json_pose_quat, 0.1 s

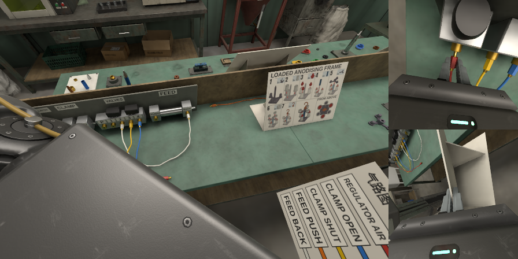R 330 -375 320, 6 62 -79, 53 -69 -50, 3. L 81 839 62, 16 15 -98, 70 -71 0, 15. Base. Head 33 55. Camera 111 39 737, 48 31 -82, 54 -84 0
{"right": {"position": [0.330, -0.375, 0.320], "rotation": [0.305, -0.911, -0.252, -0.118], "gripper": 0.003}, "left": {"position": [0.081, 0.839, 0.062], "rotation": [0.040, -0.920, -0.377, -0.104], "gripper": 0.015}, "base": [0.000, 0.000, 0.000], "head": [0.574, 0.961]}

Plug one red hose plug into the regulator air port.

{"right": {"position": [0.330, -0.375, 0.321], "rotation": [0.308, -0.910, -0.252, -0.117], "gripper": 0.000}, "left": {"position": [0.087, 0.845, 0.062], "rotation": [0.041, -0.919, -0.376, -0.108], "gripper": 0.000}}
